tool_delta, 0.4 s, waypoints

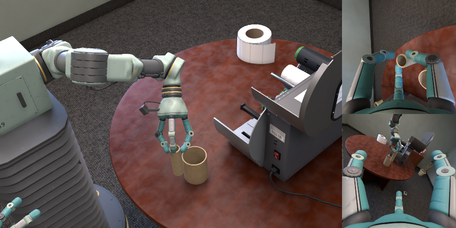R -411 839 542, 72 7 69, 69 1 -72, 142, tips 0 -82 147, 71 41 147, -71 41 147. L -89 941 832, -3 68 -73, -85 37 37, 30, tips 0 25 146, 16 -9 144, -21 -13 146. Camera 1185, -7 69 72, 99 10 0

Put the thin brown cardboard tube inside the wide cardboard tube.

R500500501500500500500 L443484455509496490485t500497499i500499500m503505498
